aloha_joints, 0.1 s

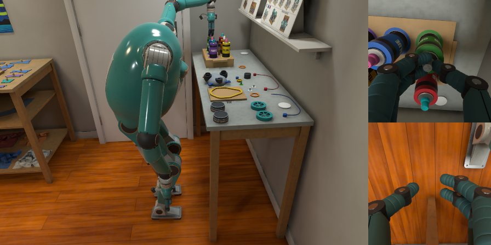R joints 8 35 -61 65 4 -28 -25, 42 -310 314, -1 -1 -100, -1 100 -1, 30, tips 0 -24 145, 12 23 147, -12 23 147. L joints 74 112 -55 69 110 -94 -108, 388 656 1000, -1 -2 -100, 0 100 -2, 1, tips 0 11 144, 12 -5 146, -12 -10 146. Torso joints 412. Base. Camera 140 -1322 1435, 1 86 -51, 100 -4 -4
[1.283, 1.958, -0.956, 1.205, 1.924, -1.644, -1.888, 0.01, 0.000, 0.011, 0.144, 0.012, -0.005, 0.146, -0.012, -0.010, 0.146, 0.133, 0.619, -1.068, 1.131, 0.072, -0.488, -0.437, 0.23, 0.000, -0.024, 0.145, 0.012, 0.023, 0.147, -0.012, 0.023, 0.147, 0.412, 0.000, 0.000, 0.000]

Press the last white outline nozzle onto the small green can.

[1.281, 1.960, -0.957, 1.209, 1.926, -1.640, -1.887, 0.00, 0.000, 0.009, 0.144, 0.012, -0.005, 0.146, -0.012, -0.008, 0.146, 0.133, 0.619, -1.069, 1.129, 0.072, -0.487, -0.437, 0.23, 0.000, -0.024, 0.146, 0.012, 0.023, 0.147, -0.012, 0.023, 0.147, 0.412, 0.000, 0.000, 0.000]
